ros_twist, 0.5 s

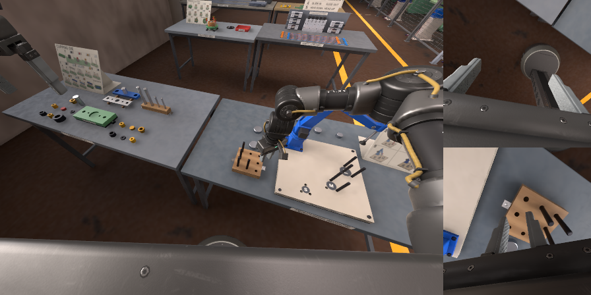R 497 -183 121, 0 0 -100, -42 91 0, 28. L 420 435 492, 0 0 -100, 0 -100 0, 110. Base. Head 2 52. Camera 125 3 672, 61 2 -79, 3 -100 0

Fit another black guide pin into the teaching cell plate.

right_twist: {linear: {x: 0.014, y: 0.117, z: -0.054}, angular: {x: 0.00, y: 0.00, z: 0.00}}
right_gripper: {position: 0.028}
left_twist: {linear: {x: 0.000, y: 0.001, z: 0.000}, angular: {x: 0.00, y: 0.00, z: 0.00}}
left_gripper: {position: 0.110}
cmd_vel: {linear: {x: 0.000, y: 0.000}, angular: {z: 0.000}}
head: {pan: 0.00, tilt: 0.00}
